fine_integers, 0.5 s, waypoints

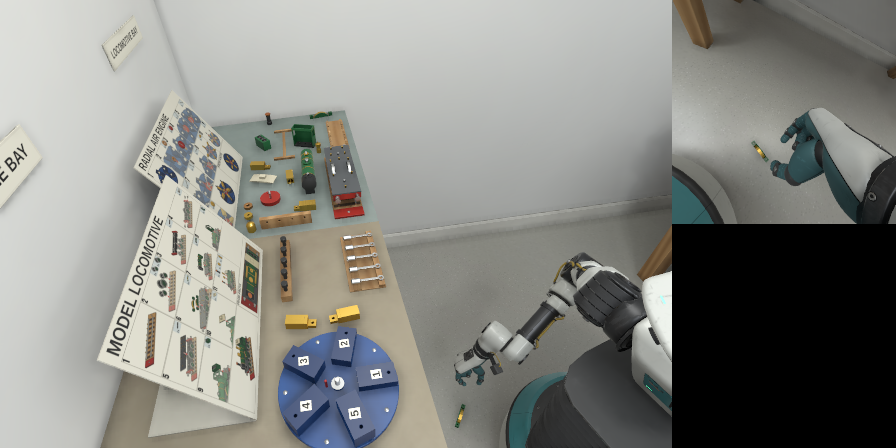R 257 -337 267, -15 29 -94, 85 -45 -28, 19, tips 15 23 124, 16 70 125, 6 44 75, -10 40 66, -21 39 60. Base. Camera 807 68 1553, -23 -70 -67, -92 38 -8
25701,-33706,26662,-24197,-14204,-251,1889,1510,2307,12411,1553,7018,12498,643,4375,7472,-991,4014,6646,-2141,3941,5978,0,0,0

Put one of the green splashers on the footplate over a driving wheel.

27181,-30581,23252,-22259,-15391,-2992,1875,1515,2317,12412,1545,7029,12495,637,4379,7410,-990,4023,6576,-2122,3951,5977,0,-22,0
